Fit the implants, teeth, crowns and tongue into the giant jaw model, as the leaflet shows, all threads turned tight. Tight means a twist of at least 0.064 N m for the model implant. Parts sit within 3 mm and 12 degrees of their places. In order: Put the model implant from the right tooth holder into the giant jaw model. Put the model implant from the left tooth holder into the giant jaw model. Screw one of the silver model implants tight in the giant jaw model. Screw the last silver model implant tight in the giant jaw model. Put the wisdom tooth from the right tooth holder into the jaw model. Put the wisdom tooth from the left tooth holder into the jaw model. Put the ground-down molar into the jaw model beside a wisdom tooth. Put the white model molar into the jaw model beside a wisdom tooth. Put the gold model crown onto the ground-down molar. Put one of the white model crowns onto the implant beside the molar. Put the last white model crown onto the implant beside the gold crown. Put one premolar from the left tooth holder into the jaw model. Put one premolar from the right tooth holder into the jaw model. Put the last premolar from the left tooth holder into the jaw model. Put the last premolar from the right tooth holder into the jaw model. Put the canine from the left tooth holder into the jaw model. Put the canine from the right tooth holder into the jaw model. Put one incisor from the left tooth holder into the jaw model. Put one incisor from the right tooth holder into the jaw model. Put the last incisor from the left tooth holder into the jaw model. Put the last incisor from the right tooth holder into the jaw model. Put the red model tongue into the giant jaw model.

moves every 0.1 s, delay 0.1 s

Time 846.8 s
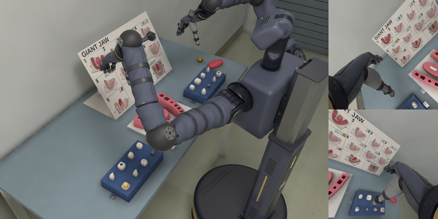C542 R528667562500600500432500573096t515488623i521606624m504606625r487607622l472604602e606631595 L460665488500600500568500426096t515512623i521394624m504394625r487393622l472396602e499666412

hold
R500497500 L500497500
R500491500e500491500 L500491500e500491500
R501483500e500482500 L501483500e500483500
R501477500e500478500 L501476500e500477500
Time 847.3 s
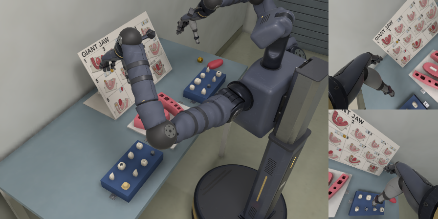C542 R527664562500600500432500573096t515488623i521606624m504606625r487607622l472604602e606630595 L459662488500600500568500426096t515512623i521394624m504394625r487393622l472396602e500664412

R501474500e500478499 L501473500e501474501
R500476500e500479499 L500476500e501476500
R500480500e500480500 L500480500e500480500
R500481500e500480500 L500481500e500481500
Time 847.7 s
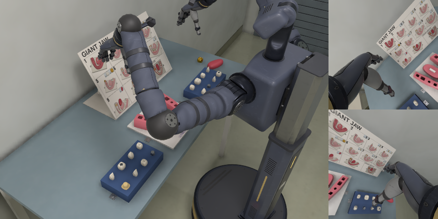C542 R528653562500600500432500573096t515488623i521606624m504606625r487607622l472604602e606620595 L460651488500600500568500426096t515512623i521394624m504394625r487393622l472396602e500653412

R500485500e500481501 L500485500e499485499
R500492500e500488502 L500492500e498493499
hold
hold
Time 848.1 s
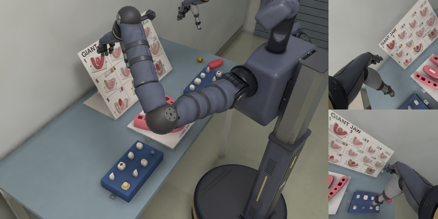C542 R528648562500600500432500573096t515488623i521606624m504606625r487607622l472604602e606613595 L460646488500600500568500426096t515512623i521394624m504394625r487393622l472396602e499647412

hold
L501499500
R501499500
B496500498
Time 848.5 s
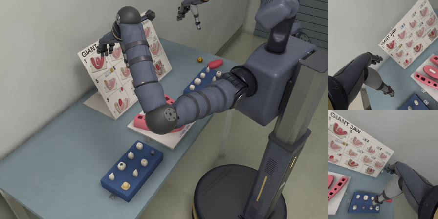C542 R528648562500600500432500573096t515488623i521606624m504606625r487607622l472604602e606613595 L460646488500600500568500426096t515512623i521394624m504394625r487393622l472396602e499647412

B488500494
B478500489
B468500485
B459501481
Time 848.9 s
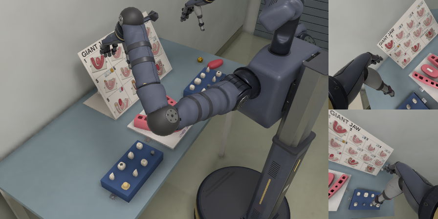C542 R533648559500600500434501575096t515488623i521606624m504606625r487607622l472604602e611613591 L464647487500600500566500425096t515512623i521394624m504394625r487393622l472396602e502647410

B451501477
R502499500 L501499500 B445501474
B440502472
B436502470
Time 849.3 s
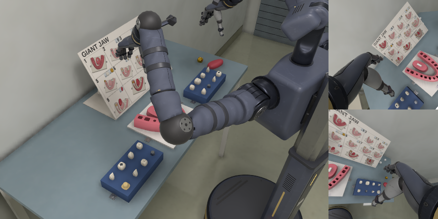C542 R554648547500600500440500580096t515488623i521606624m504606625r487607622l472604602e632613575 L479646481500600500560500420096t515512623i521394624m504394625r487393622l472396602e510647402

B434502471
B433502470
B434502470
B437502471
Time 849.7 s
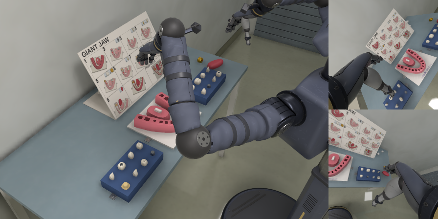C542 R579648530500600500447500585096t515488623i521606624m504606625r487607622l472604602e659613551 L498646471500600500552500415096t515512623i521394624m504394625r487393622l472396602e521647390

B442502473
B447501476
R499501501 B454501480
B462501483
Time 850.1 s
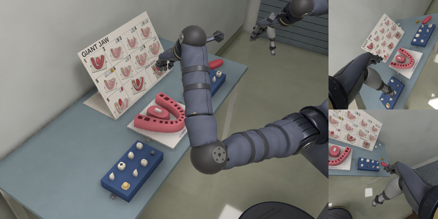C542 R598648513500600500454500589096t515488623i521606624m504606625r487607622l472604602e680613527 L513646461500600500546500411096t515512623i521394624m504394625r487393622l472396602e529647378

L499501501 B471500487
B481500492
R498501502 B491500495
B501500503
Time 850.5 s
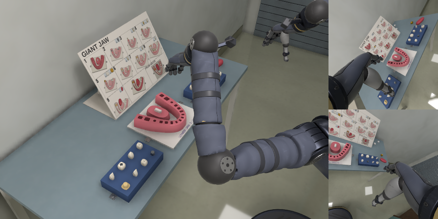C542 R607648505500600500458500591096t515488623i521606624m504606625r487607622l472604602e691613514 L519646455500600500542500409096t515512623i521394624m504394625r487393622l472396602e533647371

B510500515
B519501529
L498501500 B527501542
R497501500 B534502552
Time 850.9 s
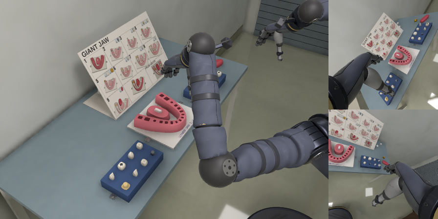C542 R598648506500600500452500588096t515488623i521606624m504606625r487607622l472604602e684613518 L514646451500600500548500412096t515512623i521394624m504394625r487393622l472396602e534647368

L498501500 B540502561
B544503567
R499500501 B546503571
B546503571
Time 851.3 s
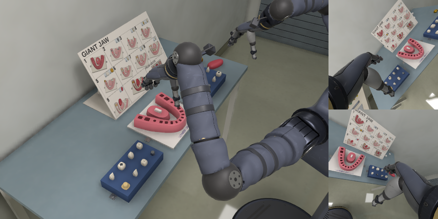C542 R571648507500600500436500576096t515488623i521606624m504606625r487607622l472604602e656613534 L500646436500600500564500423096t515512623i521394624m504394625r487393622l472396602e536647359

B544503569
B540503564
B535502555
B529502544
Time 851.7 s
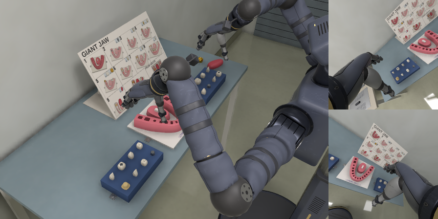C542 R543648501500600500421500561096t515488623i521606624m504606625r487607622l472604602e619613546 L489647418500600500579500438096t515512623i521394624m504394625r487393622l472396602e540647350

B521501533
B513501519
L502499501
R503499501
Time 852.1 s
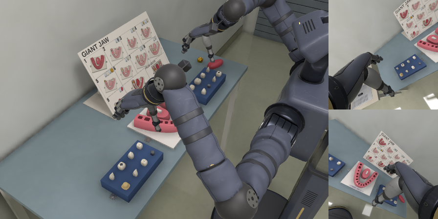C542 R532648498500600500416500555096t515488623i521606624m504606625r487607622l472604602e601613549 L484647410500600500584500445096t515512623i521394624m504394625r487393622l472396602e542647346

R503499501
L501499500
hold
hold
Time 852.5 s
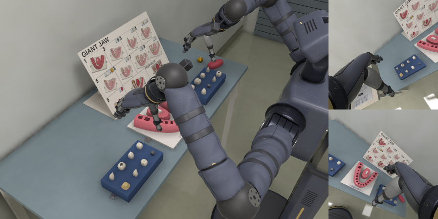C542 R533648498500600500416500555096t515488623i521606624m504606625r487607622l472604602e601613550 L485646410500600500584500445096t515512623i521394624m504394625r487393622l472396602e542647346

hold
hold
hold
hold
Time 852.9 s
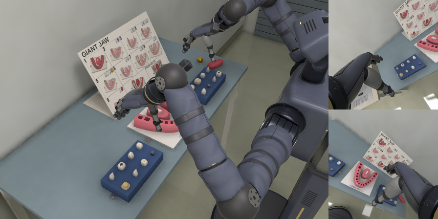C542 R533648498500600500416500555096t515488623i521606624m504606625r487607622l472604602e601613549 L485646410500600500584500445096t515512623i521394624m504394625r487393622l472396602e542647345

B500500500
Li499500500m500510500r500504501
Li497500500m500534493r500524499l501512505
Li495500500m501554471r501557481l504543504
Li495500500m502547457r502558455l507562480
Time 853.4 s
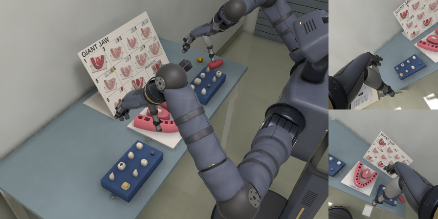C542 R533648498500600500416500555096t515488623i521606624m504606625r487607622l472604602e601613549 L485646410500600500584500445089t515512623i519394624m504420621r487412622l473405606e542647345

Lm502524463r503535451l505547456
Lr501509470l502519458
Lm500502493l500501480
Lm500500495r500500495l501499493
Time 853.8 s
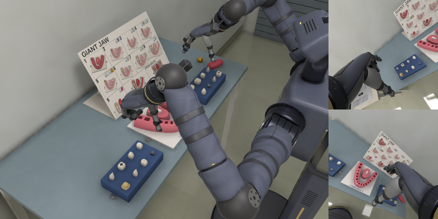C542 R533648498500600500416500555096t515488623i521606624m504606625r487607622l472604602e601613549 L485646410500600500584500445071t515512623i515395624m506456578r490460571l478462564e542647345

Lr500499496l500499497
Ll501500498
Ll500500499
Ri499500500m500496500
Ri497500500m500476497r500484501l500495502
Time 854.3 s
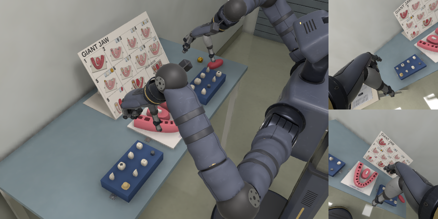C542 R533648498500600500416500555096t515488623i521606624m504606625r487607622l472604602e601613549 L485646410500600500584500445072t515512623i515395624m506456574r490460566l479461560e542647345

Ri496500500m501450480r500456492l502471507
Ri496500500m502447456r502439465l506443491
Ri497500500m502469458r503455448l507443463
Rm501490476l504470455
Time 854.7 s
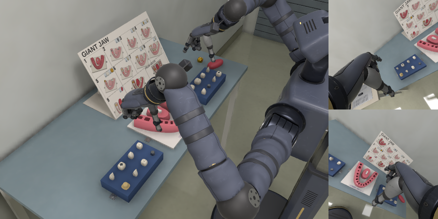C542 R533648498500600500416500555074t515488623i516605624m505548592r489547598l476555601e601613549 L485646410500600500584500445072t515512623i515395624m506456574r490460566l478461560e542647345

Rl500494469
Rm500499495l500502489
Rm500499496r500501496l501501496
hold
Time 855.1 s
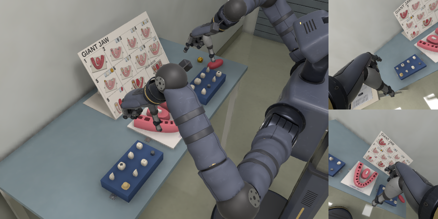C542 R533648498500600500416500555071t515488623i515604624m506544576r490539569l478539561e601613549 L485646410500600500584500445072t515512623i515395624m506456574r490460566l478461560e542647345

Rr500500498
Rr500500499
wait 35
R503508507500498500500t500504501i500496501 Lt500496501i500509502
R506517515500496500500t500512501i500488501 Lt500488502i500517502
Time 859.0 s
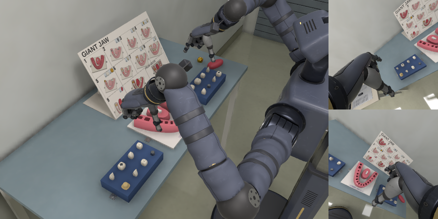C542 R533648498500600500416500554071t515488623i515604624m506543574r490540566l479539560e601613549 L485646410500600500584500445071t515512623i515395624m506456574r490460566l478461560e542647345

R509526524500495500500t500512501i500488500 Lt500488501i500516501
R512533530500493500500t500513500i500491499 Lt500488500i500511500
R513537533500492500500t500512500i500490500 Lt500490500i500511500
R514539534500492500500t500513500i500487500e525527536 Lt500489500i500511500
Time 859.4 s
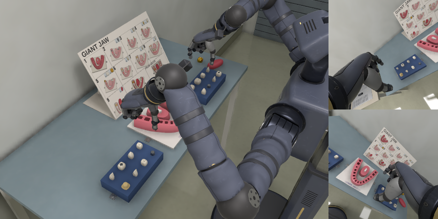C542 R537661509500600500411500546047t515504624i515589625m506543574r490540566l479539560e606620561 L485646410500600500584500445046t515497625i515415626m506456574r490460566l478461560e542647345

R514539535500492500500t500512500i500488500 Lt500489500i500511500
R514539535500492500500t500511500i500488500 Lt500490500i500512500
R514540535500491500500t500509500i500489500 Lt500491500i500506500
R514540535500491500500t500509500i500495500 Lt500491500i500506500
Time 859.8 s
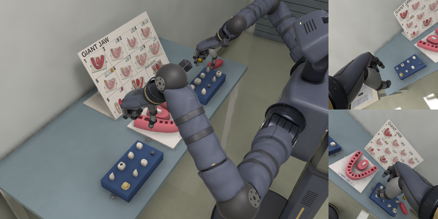C542 R544679525500600500406500535024t515519624i515573626m506543574r490540566l479539560e618633577 L485646410500600500584500445026t515484625i515429626m506456574r490460566l478461560e542647345

R514539535500492500500t500499500i500498500e538530521 Lt500490500
R514540535500492500500t501510498i501487497m500500499r500500498l500500499e539528516 Lt500491498i501514497m500500499r500500499l501500499
R513540534500492500500t500503500i500497500m500501500r499500500l500499500 Lt500498500i500501500m500500501r501500500l501500500
R513540535500492500500t499503500i499501500r500500501l500499500 Lt500499500m500500501
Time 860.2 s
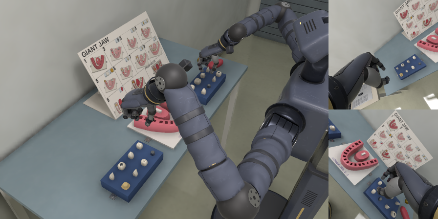C542 R550697540500600500402500522011t516527624i516562624m506543574r490540565l479539559e634648586 L485646410500600500584500445009t515472624i516439624m506456573r490460566l479461559e542647345

R513539535500492500500t500511497i501491497m500500499r500500499l500500499
R514538534500492500500t500501500i500502500m500499500r500501500l500501500 Lr499500500
R513535531500493500500t500498501i499504501m500500501
R511532527500494500500t500494502m500500501r500500501l500500501
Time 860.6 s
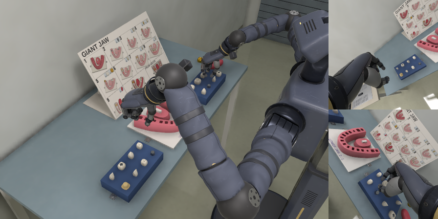C542 R556714555500600500400500510006t515531623i516562624m506543574r490540566l479539559e650659589 L485646410500600500584500445012t515473624i515434626m506456575r490460566l479461560e542647345

R507525519500495500500
R504517512500497500500t500499500
R502509506
hold
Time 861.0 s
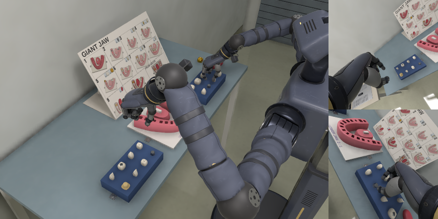C542 R559724563500600500400500503012t515527624i515566625m506544575r490540566l478539560e658664589 L485646410500600500584500445012t515473624i515434626m506456575r490460566l479461560e542647345

hold
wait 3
L500501500
L499504499500498499500
L498508497500496498500
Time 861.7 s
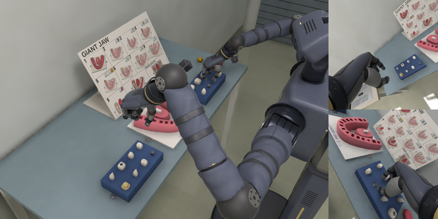C542 R559724563500600500400500503012t515527624i515566625m506544575r490540566l478539560e658664589 L485647410500600500584500446012t515473624i515434626m506456575r490460566l479461560e542647345

L496512497500495498500
L495516497501494497500e500508498
Re500496500 L495521496501493496500e501510497
L495525497500491496500e499513498
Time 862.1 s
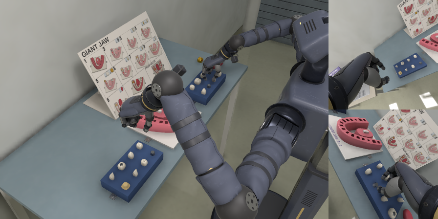C542 R559724563500600500400500503012t515527624i515566625m506544575r490540566l478539560e658664589 L483653409505600501588497453012t515473624i515434626m506456575r490460566l479461560e542650345

L495528499500490495500e497515499
L495531501500490495500e496516500
L495533504500490495500e495517501
L496535507500490495500e493518503
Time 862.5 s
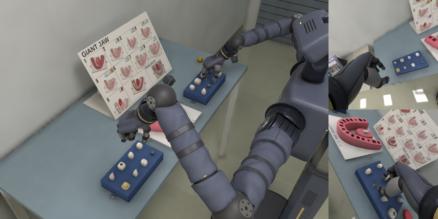C542 R559724563500600500400500503012t515527624i515566625m506544575r490540566l478539560e658663589 L481666408512599503594490467012t515473624i515434626m506456575r490460566l479461560e541657345

L497536510500490495500e492518504
L498537515499491496500
L500536519499492497500e484530512
L502533522499492498500e479537515
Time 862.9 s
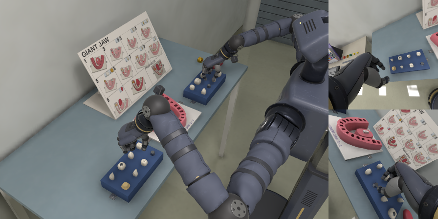C542 R558724563500600500400500503012t515527624i515566625m506544575r490540566l478539560e658663589 L480682413518598504597483481012t515473624i515434626m506456575r490460566l479461560e539660345

L502532530499493499500e480521517
L503530529498494500500e485511514
L506527530498495501500e484511516
L507523530498496502500e484508517
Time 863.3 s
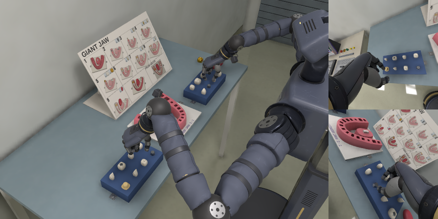C542 R558724563500600500400500503012t515527624i515566625m506544575r490540566l478539560e658663589 L482696425519598504598481491012t515473624i515434626m506456575r490460566l479461560e531672352

L507520529498497503500e485505516
L508517528498498504500e486503515
L509514527499499505500e487502516
L509511525499499505500e487499517
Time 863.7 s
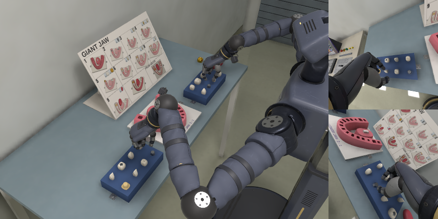C542 R559724563500600500400500503012t515527624i515566625m506544575r490540566l478539560e658663589 L485705438514599502599486496012t515473624i515434626m506456575r490460566l479461560e524674360

L508509522499499505500e488497516
L508507520499500505500e489497515
L507506517500500505500e492497511
L506505514500500504500e493496510
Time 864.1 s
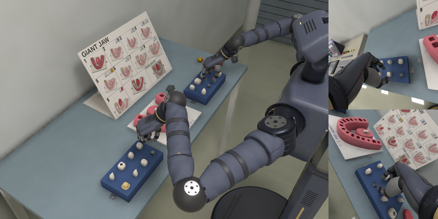C542 R559724563500600500400500503012t515527624i515566625m506544575r490540566l478539560e658663589 L488708448506600500600494497012t515473624i515434626m506456575r490460566l479461560e519674367

L505504511500500503500e494496509
L504502508500501503500e496497507
L503501505500501502500e498498503
L502501503500500501500e498498504
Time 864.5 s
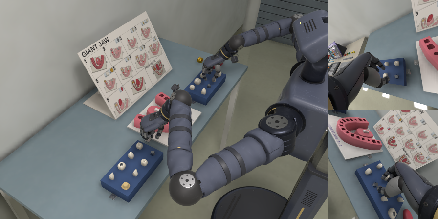C542 R559724563500600500400500503012t515527624i515566625m506544575r490540566l478539560e658663589 L490710452501600500600499496012t515473624i515434626m506456575r490460566l479461560e516672370

hold
hold
hold
R501507500 L500512500
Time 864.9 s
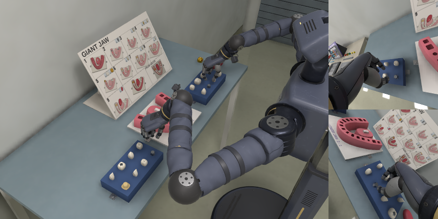C542 R559724563500600500400500503012t515527624i515566625m506544575r490540566l478539560e658663589 L490710453500600500600500497012t515473624i515434626m506456575r490460566l479461560e516672371

R501515500500499500500 L500525500
R500518500 L499533500
R499517500t500504500i500496500 L499536500
R500515500t500505500 L500532500
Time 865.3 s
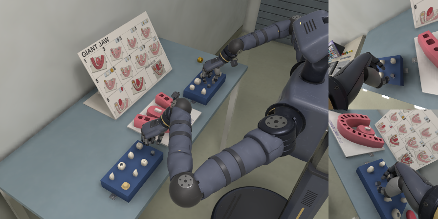C542 R559730563500600500400500502012t515527624i515566625m506544574r490540566l478539560e657665589 L490721453500600500600500497012t515473624i515434626m506456575r490460566l479461560e517675371

R501513500t500505500i500495500 L501525500500500501500t500496500i500505500
R501508500t500504500i501495500 L501520500t500495500i500506500
Rt500500499i500499500 L500518500t500495500i501507500
Rt500506498i501494498m500500499r500500499l501500499 L499510500t500496500i501507500
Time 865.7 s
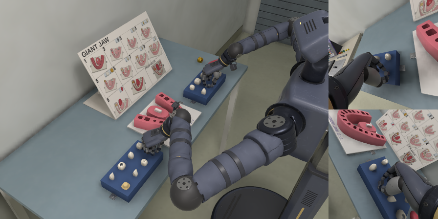C542 R559734563500600500400500503005t515532625i516561626m506543574r490540566l478539560e657667589 L490732453500600500600500497006t515469624i515439626m506456575r490460566l479461560e517679371

Rt501513496i502488496m500500497r500500497l501500497 L500503500t500499500i500503499
Rt502517495i503484494 Lt500492498i501508497m500500498r500500499l500500499
Rm500500497r500500497l501500497 Lt501486495i502514494m500500497r500500497l500500497
Ri502484494m500500497r500500497 Lt502482493i503517493m500500497l501500497
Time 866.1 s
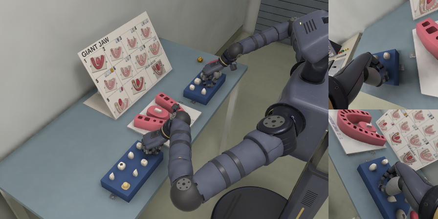C542 R559734563500600500400500503003t515534624i516560625m506544572r490540564l479539557e657667589 L490734453500600500600500497005t515468625i516441626m506456574r490460566l479461559e517680371

Rm500500497r500500497l501500498 Lt502483494m500500497r500500497
R500498500m500500497r500500497l500500498 L500498500t502482494i503517494m500500497r500500497l501499497
R500487501 L500487500m500500497
R498474500m500500497r500501497l500500498 L501473501m500500497r500500497l500500498
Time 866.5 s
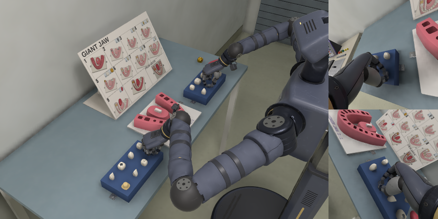C542 R559734563501600500400501503003t515533624i516560625m506544568r490540560l479539554e657667589 L490733453500600500600500497004t515468624i516441625m506456570r490460562l479460555e517680371

R491461498500495500500 L505461507500502500500m500500497r500499497l500500498e495487504
R482456496500489500500m500500497l500501498 L510457517500504500500e489486515
R467469493500480500500m500500497r499501498e468486501 L514472535500508500500m500500497r500499498l500499498
R455486489500473500500 L516490552500511499500
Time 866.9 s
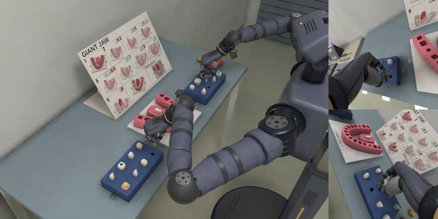C542 R553717562500600500400500491004t515533624i516560625m506544565r490541558l479540552e655662589 L493717458499600500600501492004t515467624i516441626m507456566r490459558l479460553e515675374

R452494482500470500500 L505499560500513499500m500500497r500499498
R457498475500468500500m500501499r500502499l500501499 L494501561500514500500
R461497469500468501500 L490502557500513500500m500499498r500499499l500499499
R464497465500469501500 L489504551500511500500
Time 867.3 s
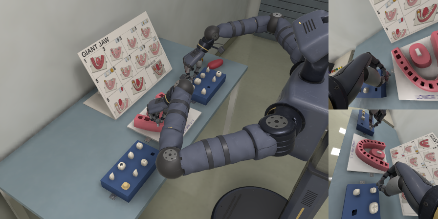C542 R533715553501600500416501446004t515533624i516560625m506545563r490542556l478541551e632661588 L494716484500600500596500472004t515467624i516441626m507456563r490458557l478459552e507677395

R466498464500469501500e443507478 L491508536501508501500
R466500464500469501500 L494511519501505501500
R468503464500471501500 L497509507
R473509467501474500500
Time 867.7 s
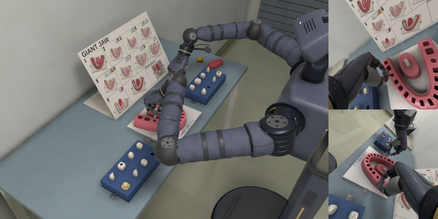C542 R518714537500600500449500414004t515533624i516560625m507545562r490543556l478541551e607665578 L491720498500600499593500462004t515467624i516441626m507455562r490458556l478459551e506679408

R482514480501483500500
R492517492500492501500
R498511499
hold
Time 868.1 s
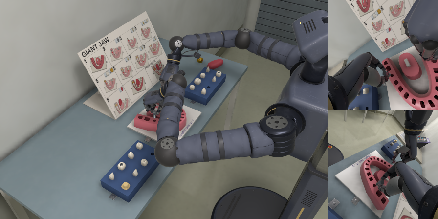C542 R511721529500600500470500405004t515533624i516560625m507545562r490543556l478541551e592670567 L491720498500600500593500462004t515467624i516441626m507455562r490458556l478459551e506680408

hold
hold
hold
hold
